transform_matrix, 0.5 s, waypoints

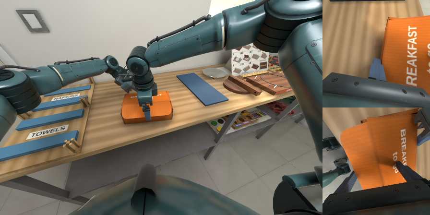R 467 13 107, 21 -2 -98, 98 2 21, 110. L 632 49 68, 11 -56 -82, -99 -1 -13, 0. Base. Camera 112 -9 417, 74 -8 -67, -11 -99 0
right matrix: -0.011 0.978 0.208 0.467 1.000 0.016 -0.020 0.013 -0.023 0.208 -0.978 0.107; gripper: 0.110
left matrix: -0.061 -0.992 0.113 0.632 -0.826 -0.013 -0.564 0.049 0.561 -0.128 -0.818 0.068; gripper: 0.000
base: 0.000 0.000 0.000

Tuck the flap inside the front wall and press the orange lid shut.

right matrix: -0.005 0.933 0.360 0.516 1.000 0.011 -0.015 0.013 -0.018 0.360 -0.933 0.112; gripper: 0.078
left matrix: -0.058 -0.994 0.097 0.625 -0.824 -0.007 -0.566 0.044 0.563 -0.113 -0.819 0.067
